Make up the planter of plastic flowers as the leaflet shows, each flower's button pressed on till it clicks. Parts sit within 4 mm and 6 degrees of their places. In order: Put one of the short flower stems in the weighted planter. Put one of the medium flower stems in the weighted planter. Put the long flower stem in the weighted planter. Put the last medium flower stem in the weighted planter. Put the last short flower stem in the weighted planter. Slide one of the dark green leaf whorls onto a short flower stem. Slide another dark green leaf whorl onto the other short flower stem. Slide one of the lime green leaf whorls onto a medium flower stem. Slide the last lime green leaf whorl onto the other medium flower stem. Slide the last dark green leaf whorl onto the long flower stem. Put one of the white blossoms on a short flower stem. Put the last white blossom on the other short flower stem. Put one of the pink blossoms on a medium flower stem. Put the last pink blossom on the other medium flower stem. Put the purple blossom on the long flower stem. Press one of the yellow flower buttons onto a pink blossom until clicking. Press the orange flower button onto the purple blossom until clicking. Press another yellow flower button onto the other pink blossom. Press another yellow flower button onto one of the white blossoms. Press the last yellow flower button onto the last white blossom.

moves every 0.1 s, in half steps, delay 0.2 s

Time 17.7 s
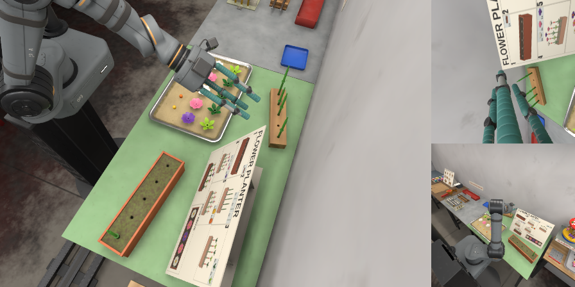C562 R525643356583550476444574463044e421565363

R545580534501480498500
R544596533500480500500
R540600532502480501500e553580502
R539598529503482499500
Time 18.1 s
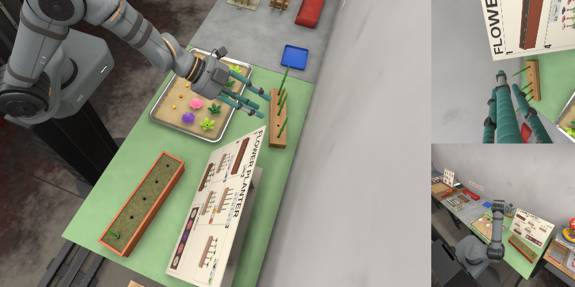C562 R535658364586550488450574455044e433576364

R536596527501482498500
R538582522500486500500
R537564515502490501500
R528542507
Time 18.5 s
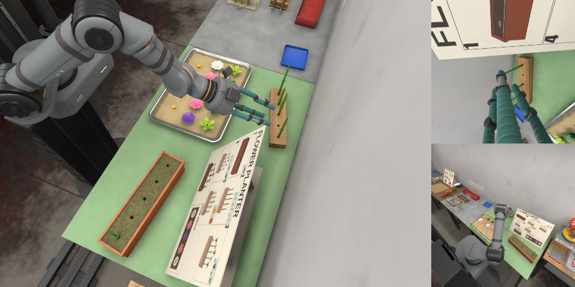C562 R542676369587550498456575450044e442590365

R517522502
R510510498
hold
hold
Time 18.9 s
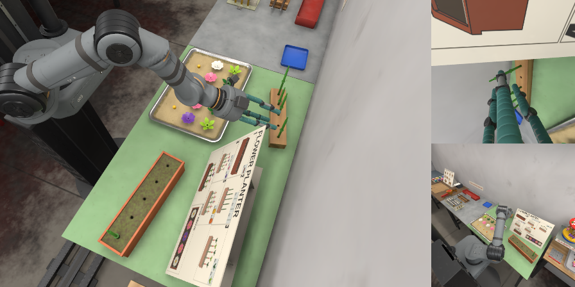C562 R548683371587550501457575449044e449599365

hold
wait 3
R509504500
R519510498
R534520499
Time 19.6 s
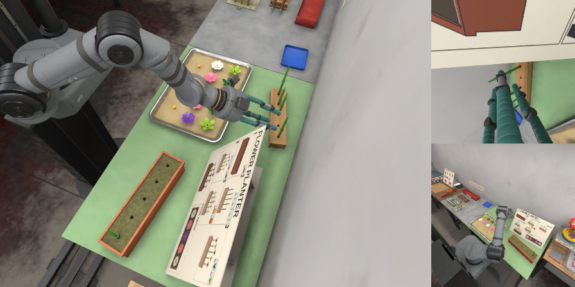C562 R548683371587550501457575449044e450599365

R543528499
R545528500
R538522499
R527516500
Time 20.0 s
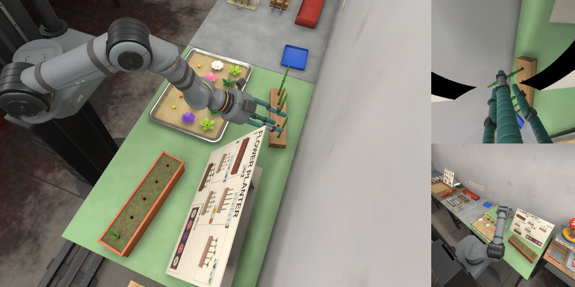C562 R555687371586550501457575449044e455604365

R515510501
R506504501
hold
hold
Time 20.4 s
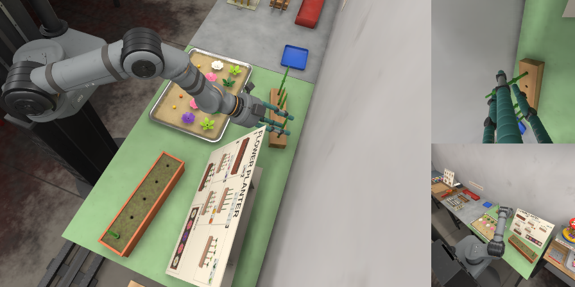C562 R562691371587550501457575449044e459609365

R500500500500500500464
hold
hold
hold
hold
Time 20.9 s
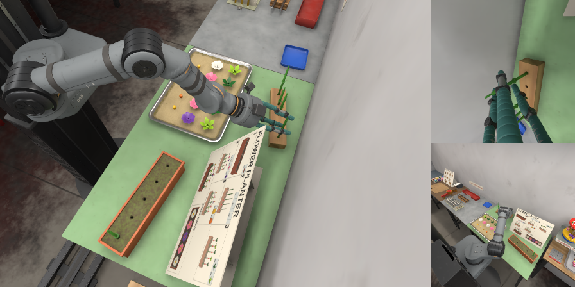C562 R562691371587550501457575449037e460609365

hold
hold
hold
hold
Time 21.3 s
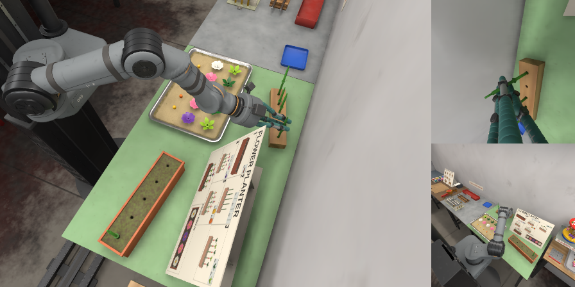C562 R562691371587550501457575449014e460609365

hold
R501486498
R501468498
R500452500
R497442501
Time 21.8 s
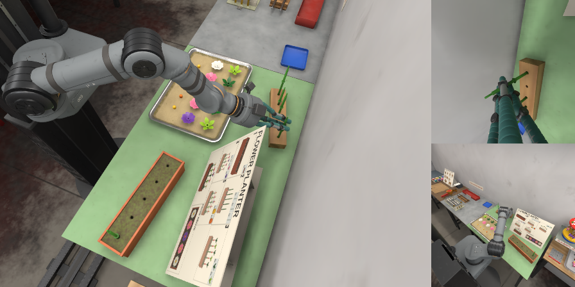C562 R562690371587550501457575450013e459609365

R487442500
R471448499
R445458497
R427462490500504500500
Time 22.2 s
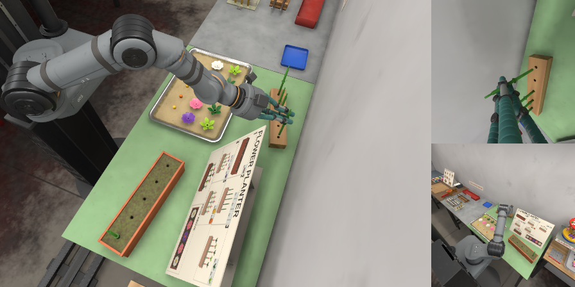C562 R561679371587550501457575449013e456599365

R424448482500512500500
R431432472500520500500
R437424466500524500500
R441420461499526502500
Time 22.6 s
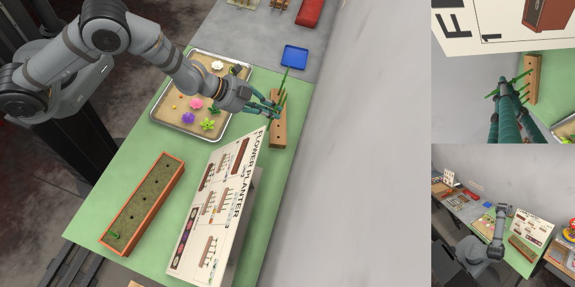C562 R547668369587549498456575451013e444588364

R445420458499526502500
R445426458499528502500
R448442462500526500500
R452462467500524500500
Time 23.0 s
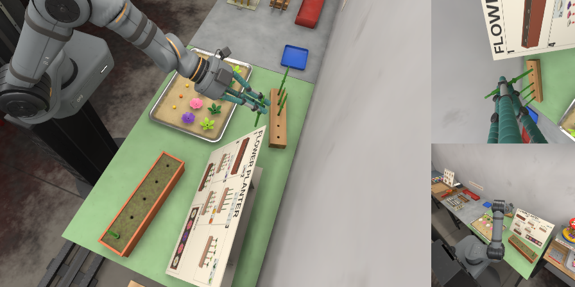C562 R533651361585550483448575460013e430572364

R453484465499524502500
R446506461499526502500
R433520455498532499500
R422526447498536499500
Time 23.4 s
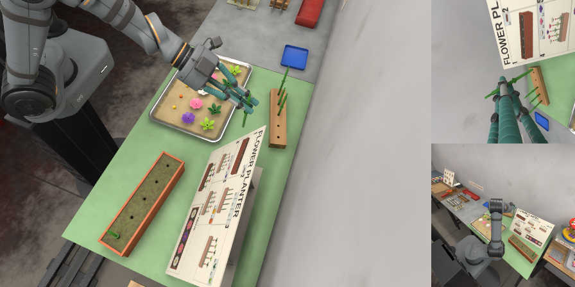C562 R521642352580550466441575471013e420564365

R417528442499538502500
R417530442501540503500
R416532444499540502500
R415532443499540502500e507514513
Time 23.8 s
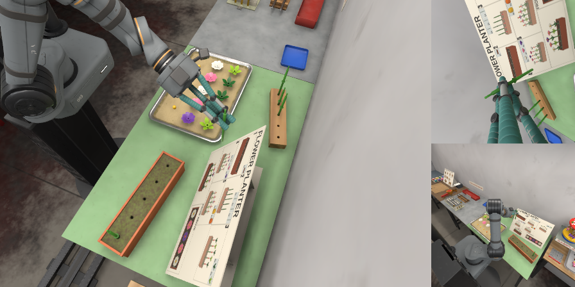C562 R506646342571550450436575485013e419564366

R414532445500540500500e503518511
R414532445500540500500e507516508
R415532443499538502500e513516505
R416532444499538502500e517514502
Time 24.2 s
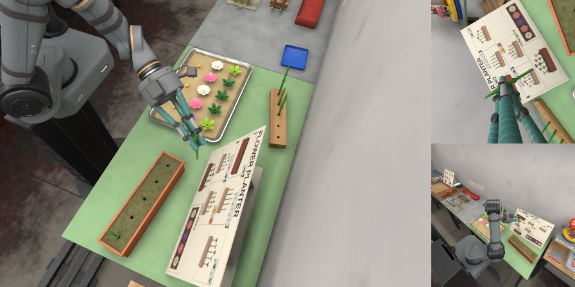C562 R487653330553550432434575504013e419566368

R414530445500540500500
R413530447500540500500
R413532447499538502500
R414532445499538502500
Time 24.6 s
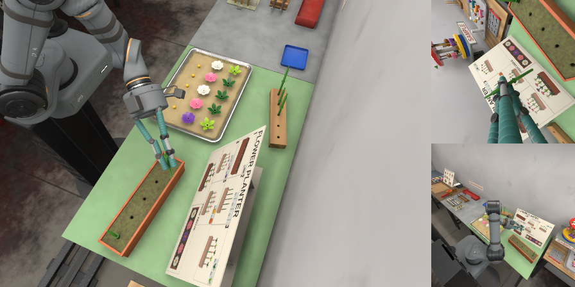C562 R466660317529550419439575524013e422570368

R416530444500536500500
R422530442500534500500
R440528442500526500500
R462526447500516500500
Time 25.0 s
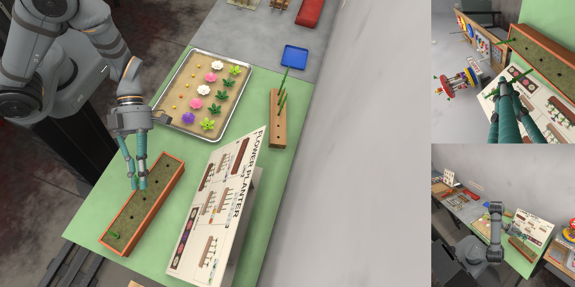C562 R450666307509550414446575538013e426573366

R482518461502508501500
R494510477
R499504488
hold
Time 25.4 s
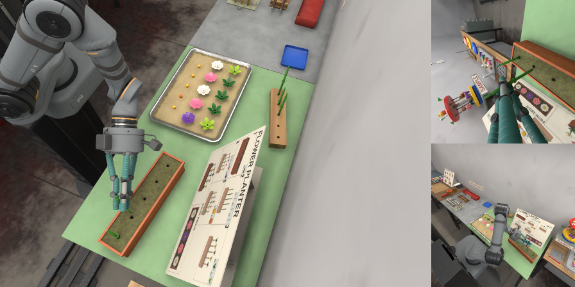C562 R440672295496550413452575545013e429578358

hold
hold
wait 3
R502510501498500499500
R502520501496500498500
